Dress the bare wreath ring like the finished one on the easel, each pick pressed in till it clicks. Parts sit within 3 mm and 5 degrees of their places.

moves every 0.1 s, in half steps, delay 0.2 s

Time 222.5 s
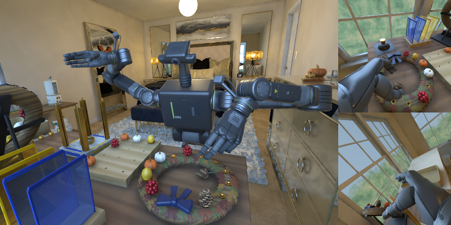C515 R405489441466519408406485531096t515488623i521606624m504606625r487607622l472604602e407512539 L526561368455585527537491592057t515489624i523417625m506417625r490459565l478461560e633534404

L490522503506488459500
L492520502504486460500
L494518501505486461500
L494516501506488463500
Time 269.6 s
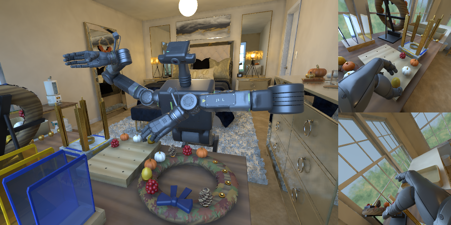C515 R405489441466519408406485531096t515488623i521606624m504606625r487607622l472604602e407512539 L479572420460577550578500563044t515483624i524424625m506424625r490460566l479461560e592530383

Lt500496500i500504500m500505500
Lt500496500i500504500m500505500
Lt500496500i500504500m500505500
Lt500496500i500504500m500505500
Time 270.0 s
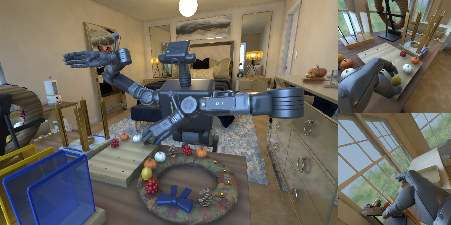C515 R405489441466519408406485531096t515488623i521606624m504606625r487607622l472604602e407512539 L479574420460577550578500563033t515478624i524430625m506430625r490460566l479461560e592532383

Lt499500500i500504500m501500500
Li500504500
Li500505500
Lt501492499i500502500m500504499r500500499l500500499
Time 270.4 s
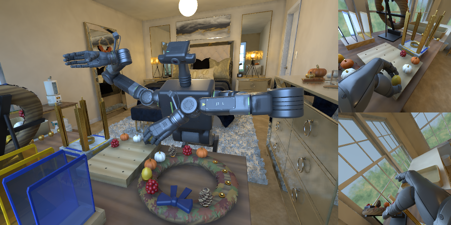C515 R405489441466518408406485531096t515488623i521606624m504606625r487607622l472604602e407512539 L479574420460577550578500563027t515476625i524434625m506434626r490460566l479461560e592532383

L503492501t501487497i499503499m499506498r500500497l500500497
L503478501t501489498i499501499l501500497
L503454501t501490497i499504498r500500497
L504432500t501489498i499505498m500506498r500500497l501499498e511454512
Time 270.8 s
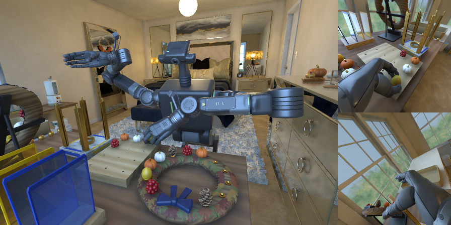C515 R405489441466519408406485531096t515488623i521606624m504606625r487607622l472604602e407512539 L479574420460577550578500563025t515475625i524436626m507434625r490460565l478461559e592531383

L520422487t501488497i499506498m500507498l501500498
L546426467r500500497l500500498
L572446447500498500500r500500497l500500498
L588468435500496500500l500500498
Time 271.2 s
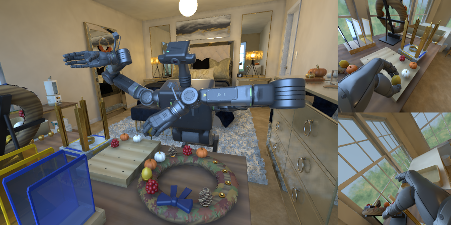C515 R405489441466518408406485531096t515488623i521606624m504606625r487607622l472604602e407512539 L480563419460577550578500563025t515474624i524435625m506434625r490460561l479460556e594524385

L593488432500494500500r500499497l500499498e602532537
L595496431500492500500e599536544
L597498430500490500500e593536549
L597498430500488500500r499499499l500499499e586536553
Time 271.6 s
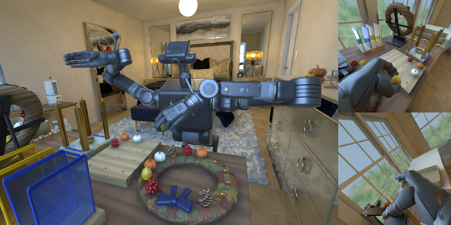C515 R405489441466519408406485531096t515488623i521606624m504606625r487607622l472604602e407512539 L495556407458577549576500565024t515474624i523435625m506434625r491460558l479460553e612527391

L595500431500488500500
L595498431500490500500
L595502431500490500500r500499499l500499499
L595506431500490500500
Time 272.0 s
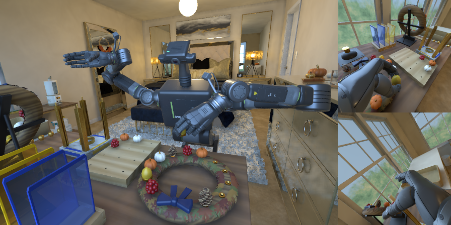C515 R405489441466518408406485531096t515488623i521606624m504606625r487607622l472604602e407512539 L513556394454576545571500571024t515474624i523435625m506434625r490458557l478459552e629534401

L582518440499492498500
L567536452499494498500
L544544468m500507497r500499500
L523542484
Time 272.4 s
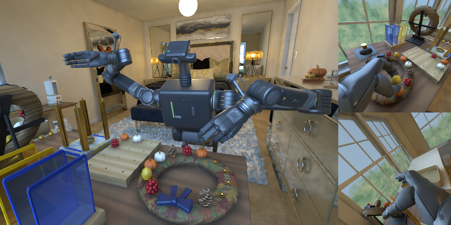C515 R405489441466519408406485531096t515488623i521606624m504606625r487607622l472604602e407512539 L530558381451576542566500575024t515474624i523435625m506434625r490458556l478458551e640540411

L507526496
L501512502
L501502502
hold
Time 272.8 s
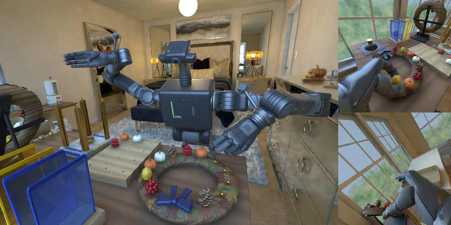C515 R405489441466519408406485531096t515488623i521606624m504606625r487607622l472604602e407512539 L536566376451577542565500576024t515474624i523436625m506434625r490457556l478458551e642543414

hold
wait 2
L497496504
hold
hold
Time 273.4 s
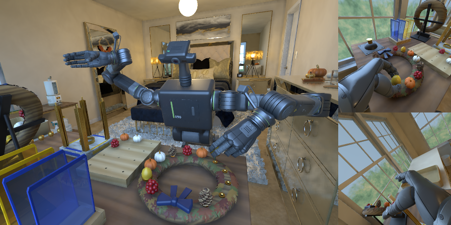C515 R405489441466519408406485531096t515488623i521606624m504606625r487607622l472604602e407512539 L536566376451577542565500576024t515474624i523436625m506434625r490457556l478458551e642543414

hold
Lt500486496i499506498m500508497
L504502503t500482495i499509497m499510496
L505506502t501481494
L505510502t501481495
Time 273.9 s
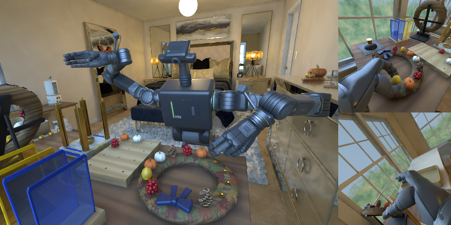C515 R405489441466519408406485531096t515488623i521606624m504606625r487607622l472604602e407512539 L536566376451577542565500576024t515474624i523436625m507434625r490457556l478458551e642543414

L504510503m500511496
L501510502
L501510502
L499510503
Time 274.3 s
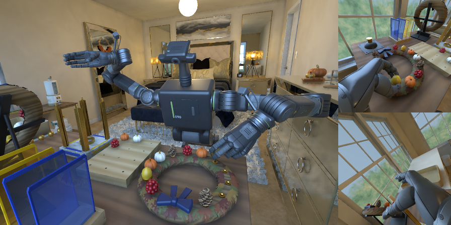C515 R405489441466519408406485531096t515488623i521606624m504606625r487607622l472604602e407512539 L537568376451577542565500576024t515474624i524436625m506434625r490457556l478458551e643543414

L499510503
L499510503
L499512503
L499512503
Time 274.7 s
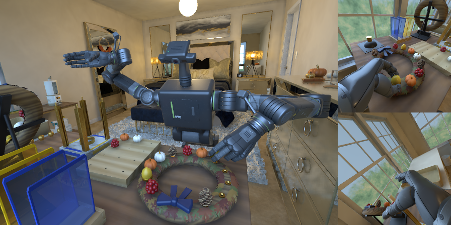C515 R405489441466519408406485531096t515488623i521606624m504606625r487607622l472604602e407512539 L536571376451577542565500576024t515474624i524436625m506434625r490457556l478458551e643544415

L499510503
L501510502
L501512502t502478494i498509498
L501516502t502475492i498511497m499513495
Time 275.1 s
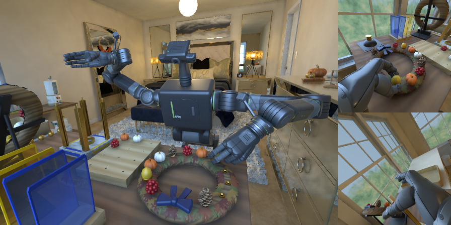C515 R405489441466518408406485531096t515488623i521606624m504606625r487607622l472604602e407512539 L536573376451577542565500576024t515474624i524436625m506435625r490457556l478458551e643544415

L501518502t502472491i498512497m499513495
L501524502i498512496
L500498500500500500500
L500498500502500499500t502472490
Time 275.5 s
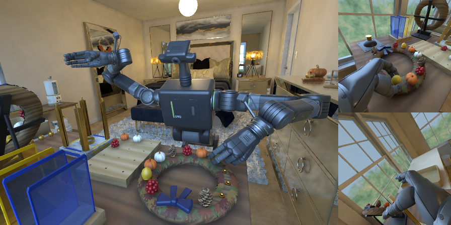C515 R405489441466518408406485531096t515488623i521606624m504606625r487607622l472604602e407512539 L536573376451577541565501576023t516474624i524437625m506435625r490457556l478458551e643545415

hold
hold
hold
hold
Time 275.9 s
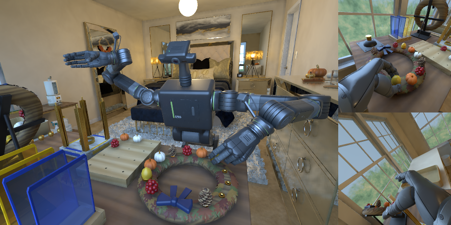C515 R405489441466519408406485531096t515488623i521606624m504606625r487607622l472604602e407512539 L536573376451576542565501576023t515474624i523437625m506435625r490457556l478458551e643545415

L498500501501500497500t502481495i499508498m500509497
L498496501t500495499i500502499m500502499
L499482503t500501500i500499500m500499500
L497464504t500501500i500498500m500499500
L486440512t501501500i500498500m500498500
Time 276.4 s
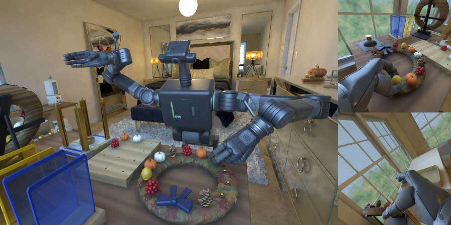C515 R405489441466518408406485531096t515488623i521606624m504606625r487607622l472604602e407512539 L536573376452577542565500576025t515475624i524436625m506435625r490457556l478458551e643545415

L469430523t500502500i500496500m500497500r500501501l500501501
L440442545t500507500i500490500m500491500r500503503l500502503
L414464560500498500500t500512500i500485500m500486500r500502506l501503504e461474455
L399486570t500513500i500485500m500486500r500500505l500501504e447468446
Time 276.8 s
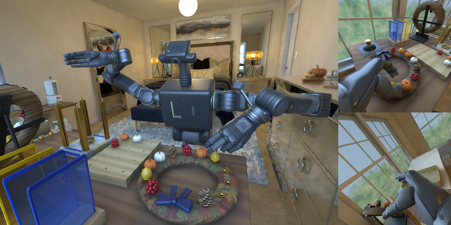C515 R405489441466518408406485531096t515488623i521606624m504606625r487607622l472604602e407512539 L533562379451577542565500576030t515477624i524433625m506432625r490458556l478458551e641543413

L395494572500496500500r500500503
L394498575r500500502l500500502
L394496575499496503500m500498500r500500502
L396496574499496503500r500500502l501500502
